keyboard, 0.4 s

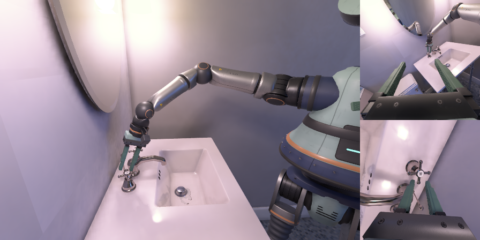R -204 381 559, -34 93 -15, -84 -38 -38, 29. L 341 72 294, -92 21 33, 39 29 87, 80. Camera 1318, 0 32 95, 100 0 0

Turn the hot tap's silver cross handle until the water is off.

R> d38 r79 w6 z34
